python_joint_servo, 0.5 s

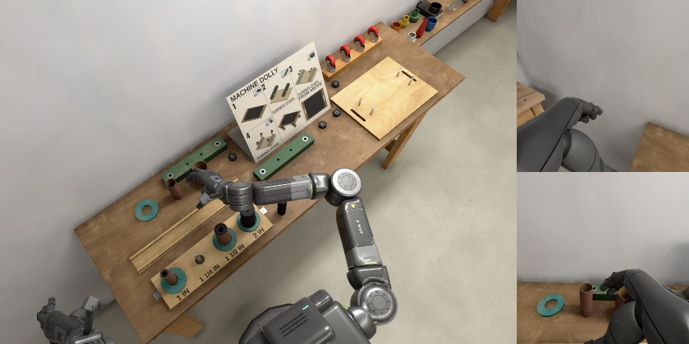R joints 97 29 -83 98 -132 61 -81, 614 0 176, 25 53 -81, 96 -21 16, 78, tips 15 0 125, 24 93 125, 6 93 125, -10 41 66, -22 39 60. L joints 77 71 -24 125 -125 109 -88, 447 394 312, 54 -18 -82, -53 -83 -17, 96, tips 15 12 123, 21 -106 124, 4 -106 125, -13 -107 122, -28 -104 102. Torso joints 231. Base. Camera 99 62 1200, 40 -24 -89, -55 -83 -3
right.servo_j([1.698, 0.512, -1.443, 1.702, -2.307, 1.070, -1.409])
right.gripper.move(0.078)
right.move_thumb(0.015, 0.000, 0.125)
right.move_index(0.024, 0.093, 0.125)
right.move_middle(0.006, 0.093, 0.125)
right.move_ring(-0.010, 0.041, 0.066)
right.move_little(-0.022, 0.039, 0.060)
left.servo_j([1.337, 1.240, -0.411, 2.181, -2.178, 1.904, -1.530])
left.gripper.move(0.096)
left.move_thumb(0.015, 0.012, 0.123)
left.move_index(0.021, -0.106, 0.124)
left.move_middle(0.004, -0.106, 0.125)
left.move_ring(-0.013, -0.107, 0.122)
left.move_little(-0.028, -0.104, 0.102)
torso.move(0.231)
base.move(0.000, 0.000, 0.000)

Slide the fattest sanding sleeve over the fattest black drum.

right.servo_j([1.650, 0.601, -1.446, 1.483, -2.254, 0.886, -1.594])
right.move_index(0.024, 0.094, 0.126)
right.move_middle(0.006, 0.094, 0.125)
right.move_ring(-0.010, 0.041, 0.065)
right.move_little(-0.021, 0.039, 0.059)
left.servo_j([1.335, 1.242, -0.410, 2.181, -2.177, 1.902, -1.530])
